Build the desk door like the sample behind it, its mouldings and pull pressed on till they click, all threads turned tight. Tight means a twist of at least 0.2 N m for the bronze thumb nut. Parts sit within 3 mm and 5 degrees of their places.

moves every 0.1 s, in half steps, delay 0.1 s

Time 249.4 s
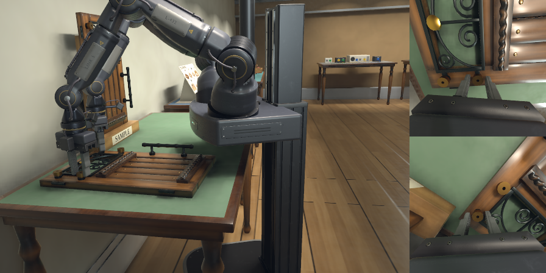C517 R399594539500600500558500419034e437472568 L404594475500600500595500470034e450472487

R502498501500440500500 L502498501500440500500
L502498501500476500500
hold
R502498501500500500500
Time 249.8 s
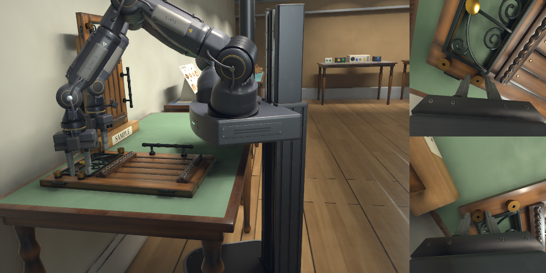C517 R399594539500600500589500454034e435473572 L404594475500600500599500516034e450473493

hold
hold
R502500499500502500493 L502498501500502500493
hold
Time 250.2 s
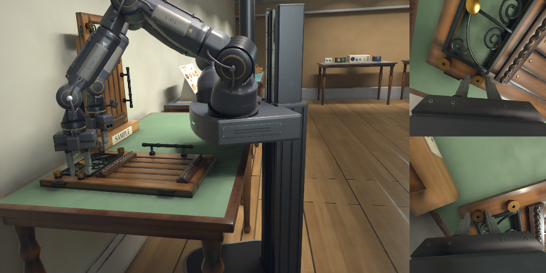C517 R399594539500600500589500454034e435473572 L404594475500600500599500516034e450474493

R502498501 L501498498500500500500
R502498501500500500493
R502498501 L502500501500500500493
R502498501500500500493
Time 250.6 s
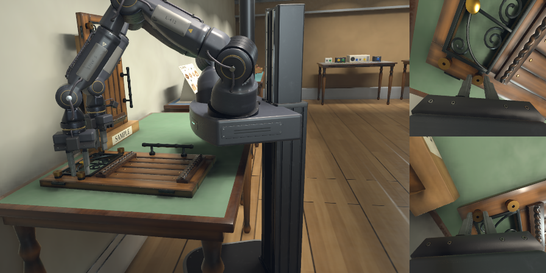C517 R399594539500600500588500453024e435473572 L404594475500600500599500516024e450474492

L502500501500500500493
hold
R502498501500506500500 L502500501500506500500
R502498501500542500500 L502500501500544500500
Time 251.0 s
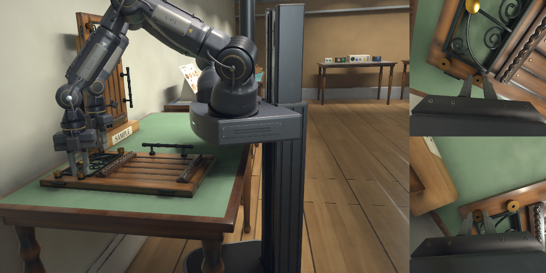C517 R399594539500600500588500453023e435473572 L404594475500600500599500515023e450474492

R502498501500582500500 L502500501500582500500
R502498501500602500500 L502500501500600500500
R502498501500606500500 L502500501500606500500
R502498501502606501500 L502500501500606500500
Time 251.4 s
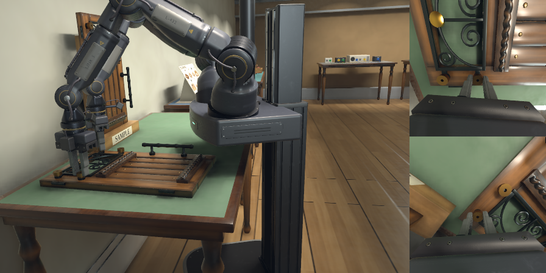C517 R399594539500600500546500411023e437472567 L404594475500600500590500457023e450472487

R502498501502604501500 L502500501500606500500
R502498501502606501500 L502500501500606500500
R502498501502604501500 L502500501500604500500
R502498501502604501500 L501500502500604500500
